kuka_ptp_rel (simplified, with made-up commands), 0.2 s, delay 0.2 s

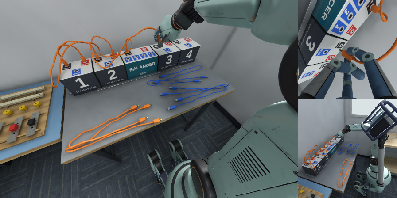R joints 20 -8 98 38 35 -50, 574 -98 218, 76 5 -65, 64 14 76, 21, tips 0 28 102, 13 0 148, -13 7 149. Torso joints 34. Base. Camera 86 180 448, 54 -24 -81, -41 -91 0

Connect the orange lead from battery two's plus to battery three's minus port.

PTP_REL {A1 0.06, A2 0.26, A3 -0.34, A4 -0.02, A5 0.12, A6 0.03}
GRIP(6.2)
